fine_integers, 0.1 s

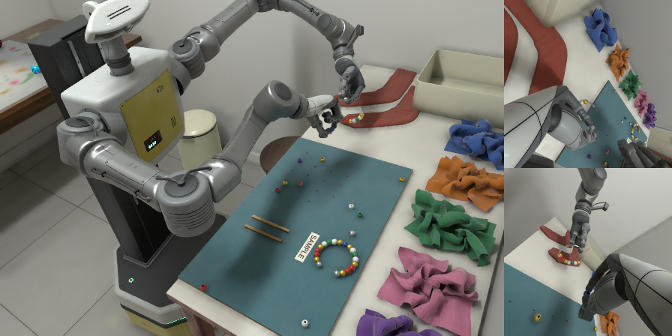R 613 159 124, 39 16 -91, 34 89 30, 0, tips 18 40 122, 19 63 123, 7 48 68, -11 47 60. L 603 308 139, 1 -98 -17, -58 -14 80, 1, tips 17 -39 134, 17 -63 135, 7 -49 68, -11 -47 60. Camera 888 -717 786, -41 64 -65, 89 45 -11
61260,15858,12430,5684,26982,3412,0,1795,3991,12175,1878,6304,12311,721,4846,6784,-1149,4698,5994,60329,30831,13896,16839,-5378,4604,128,1659,-3863,13404,1720,-6310,13538,709,-4912,6753,-1115,-4690,6039

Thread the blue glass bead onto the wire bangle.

62582,21281,13270,6658,26112,3940,0,1690,4682,11911,1949,5701,12042,721,4849,6776,-1152,4705,5996,60328,30806,13896,16837,-5382,4602,0,2459,-5361,12904,1996,-4622,12843,703,-4920,6754,-1114,-4698,6041
